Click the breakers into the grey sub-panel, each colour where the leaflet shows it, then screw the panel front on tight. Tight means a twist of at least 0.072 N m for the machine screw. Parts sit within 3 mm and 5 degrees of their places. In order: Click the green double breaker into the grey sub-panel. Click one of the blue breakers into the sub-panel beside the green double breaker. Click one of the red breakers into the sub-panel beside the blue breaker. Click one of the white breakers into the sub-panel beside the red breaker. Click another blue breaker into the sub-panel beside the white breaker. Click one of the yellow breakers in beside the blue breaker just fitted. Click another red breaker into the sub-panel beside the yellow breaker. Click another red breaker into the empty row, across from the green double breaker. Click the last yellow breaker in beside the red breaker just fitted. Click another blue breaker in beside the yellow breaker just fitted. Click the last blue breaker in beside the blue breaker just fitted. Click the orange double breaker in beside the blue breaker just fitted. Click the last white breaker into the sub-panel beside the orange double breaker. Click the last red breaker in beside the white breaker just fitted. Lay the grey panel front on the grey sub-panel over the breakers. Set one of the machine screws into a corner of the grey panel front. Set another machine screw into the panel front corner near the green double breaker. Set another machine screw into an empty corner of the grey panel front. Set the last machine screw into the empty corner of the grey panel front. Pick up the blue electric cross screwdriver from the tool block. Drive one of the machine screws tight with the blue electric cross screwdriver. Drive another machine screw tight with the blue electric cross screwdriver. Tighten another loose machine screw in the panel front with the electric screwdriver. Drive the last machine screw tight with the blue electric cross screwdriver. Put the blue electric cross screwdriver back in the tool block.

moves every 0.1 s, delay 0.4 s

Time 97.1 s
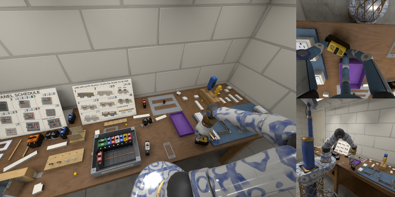C542 R582669343500600500403500523040t500440647i510506647m490506647e594563275

Rt500513500i493497497m506496497
Rt500526501
Rt500525500
Rt500525498i495496497m505496497
Rt500528495i492490494m508491494
Rt500531492i490485491m510485491
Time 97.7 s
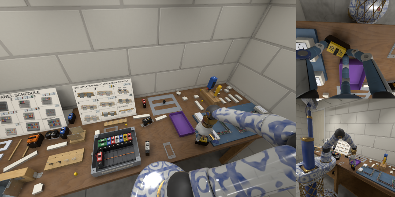C542 R582670343500600500403501523032t500446647i508504646m492504646e594563275

Rt500532491i490480489m511481489
Rt500532490i490478488m510478488
hold
hold
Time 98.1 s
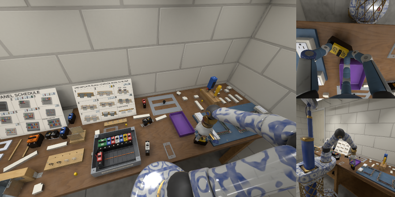C542 R582670343501600500403501523028t500455648i506508646m494508646e594563275

hold
R499490500
R497479500e494492491
R490466499500501500500e489486487
R483458497500503500500
R472459494500505500500
R463465492499507500500
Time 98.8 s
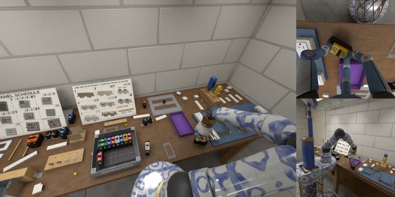C542 R581667343501600500403501523028t500454648i506508646m493508646e592561274

R455474491499509501500
R451482491500510501500e475482497
R449490491500511501500
R449495491499512501500
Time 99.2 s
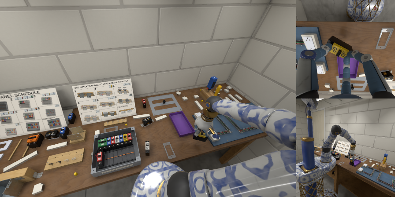C542 R572650341502600500404501528028t500454648i506508646m494508646e582551268

R449499491499512501500
R449501490500512501500
R448502491500513501500
R447501492499514501500
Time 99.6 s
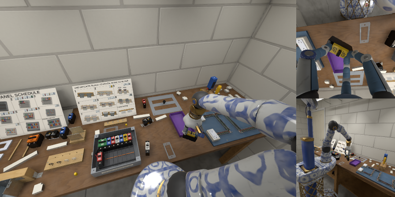C542 R551644337502600500409501543028t500454648i506508646m494508646e570543269

R447501493499514501500
R446501492500514502500e463490508
R447501490500513502500
R448501490500513501500
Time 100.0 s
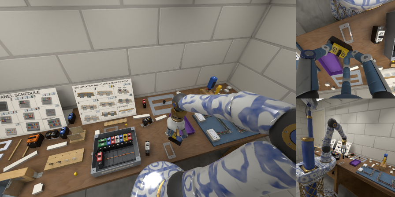C542 R529644333502600500419502559028t500454648i506508646m494508646e557537273

R447500491500514501500
R445499492500514501500
R446499492500513501500
R447500492500513502500
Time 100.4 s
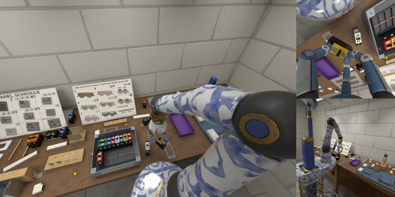C542 R507645329502600499432502573028t500454648i506508646m494508646e540533276

R447501491500513502500e455505491
R447501490500512501500e458508492
R447500491500511501500e459510491
R446499492500510501500e460513490
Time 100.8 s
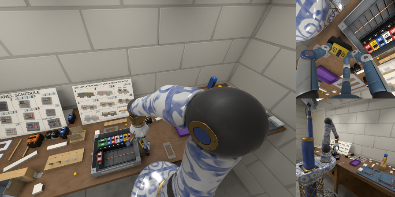C542 R484645326502600499448502586027t500455648i506508646m494507646e518533273

R447500492500509501500e459516488
R451500493500509501500e461518487
R460500495500507502500e471515490
R471500496500504502500e481510495
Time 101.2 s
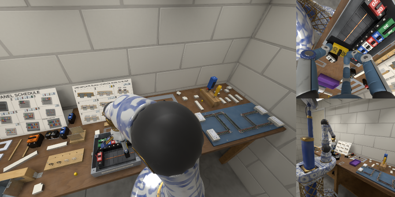C542 R461646322502600499464502593027t500455648i506508646m494507646e499538269

R485499498
R495499499
hold
hold
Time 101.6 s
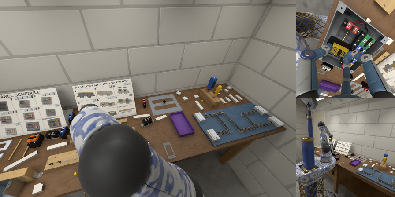C542 R443646319501600498474502597027t500455648i506508646m494507646e486544265

R498509501501500501500
R495520501503500502500
R495527500504500503500
R497530499504500503500e485511492
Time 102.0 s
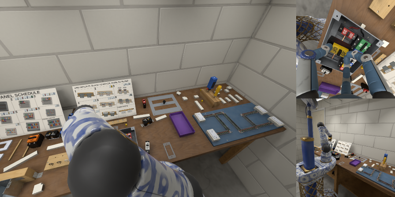C542 R440646318500600498475502597027t500455648i506508646m494507646e485544264

R497526500503500502500
R495521500
R497515501
R499510501e491507498
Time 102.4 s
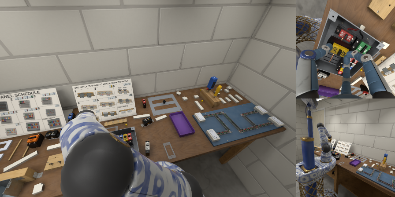C542 R438655319498600502475497597027t500455648i506508646m494507646e480548263

R500507500e492507496
R500507500e493507496
R501505501e496504498
R500503501e498502500
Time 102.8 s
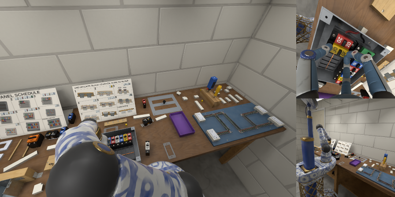C542 R437664319497600504475495597027t500455648i506508646m494507646e475552262

R499500503e499501502
R498497506e499501503
Re500500502
R499497505
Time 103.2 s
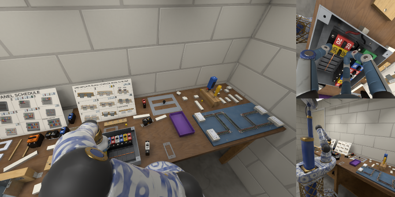C542 R436665319496600504475495597027t500454648i506507646m494507646e473553261

hold
hold
Rt500485500i506503500m494503500
Rt500470496i508505500m492505500
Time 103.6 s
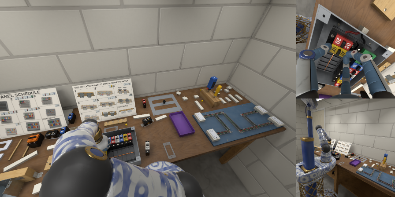C542 R436665320497600504475495597026t500452648i506505645m494505645e473554262

Rt500471495i508506499m492506499
Ri503503501m497503501
Rt500505500i499499501m501499501
Rt500514503i497497502m503497502
Rt500515503
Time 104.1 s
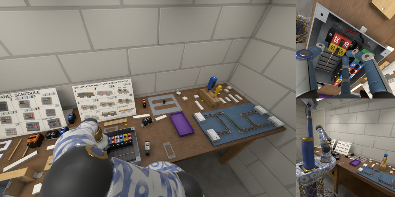C542 R436664321496600504475495597051t500428645i512508645m488508645e473553262

Rt500509502
hold
Rt500502500
hold
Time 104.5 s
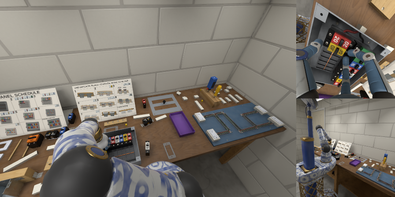C542 R436664321496600504475495597044t500435646i511507647m489507647e473553262

hold
R500495500
R500490500
R500488500
R500489501
R500493501
